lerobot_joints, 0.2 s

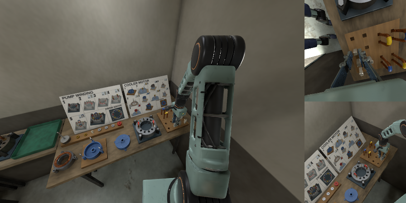R joints 8 33 -1 114 1 33 -119, 467 -70 53, 0 0 -100, 94 33 0, 24. Torso joints 425. Base. Camera 3 131 696, 74 -4 -67, -5 -100 0
{"j1.pos": 8.2, "j2.pos": 33.3, "j3.pos": -1.1, "j4.pos": 114.2, "j5.pos": 1.0, "j6.pos": 32.5, "j7.pos": -119.4, "grip.pos": 17, "t1.pos": 424.9, "forward.pos": 0.0, "left.pos": 0.0, "turn_left.pos": 0.0}

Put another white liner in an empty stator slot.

{"j1.pos": 8.2, "j2.pos": 33.3, "j3.pos": -1.1, "j4.pos": 114.2, "j5.pos": 1.0, "j6.pos": 32.5, "j7.pos": -119.4, "grip.pos": 5, "t1.pos": 424.9, "forward.pos": -0.1, "left.pos": -0.1, "turn_left.pos": 0.0}
